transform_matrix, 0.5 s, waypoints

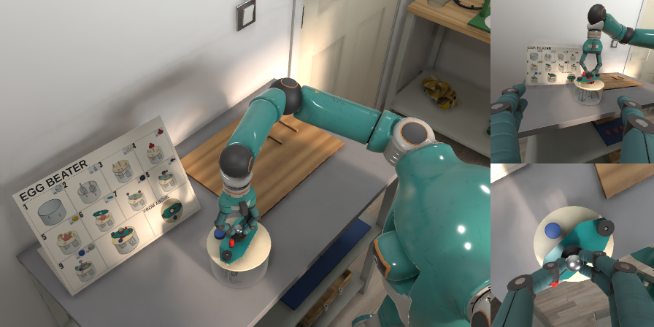R 490 -143 161, 0 0 -100, -96 -28 0, 14, tips 0 -15 145, 12 17 146, -12 16 146. L 453 196 199, 36 -93 -7, -93 -37 0, 126, tips 0 75 145, 12 -74 147, -12 -74 147. Base. Camera 574 609 1170, -9 -69 -72, -99 14 0
right matrix: 0.281 -0.960 -0.003 0.490 -0.960 -0.281 0.001 -0.143 -0.002 0.002 -1.000 0.161; gripper: 0.014; thumb: 0.000 -0.015 0.145; index: 0.012 0.017 0.146; middle: -0.012 0.016 0.146
left matrix: 0.024 -0.931 0.365 0.453 -0.065 -0.365 -0.929 0.196 0.998 -0.002 -0.069 0.199; gripper: 0.126; thumb: 0.000 0.075 0.145; index: 0.012 -0.074 0.147; middle: -0.012 -0.074 0.147
base: 0.000 0.000 0.000

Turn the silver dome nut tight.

right matrix: 0.174 -0.985 -0.002 0.490 -0.985 -0.174 0.002 -0.143 -0.002 0.002 -1.000 0.156; gripper: 0.000; thumb: 0.000 0.016 0.125; index: 0.012 -0.009 0.133; middle: -0.012 -0.013 0.132
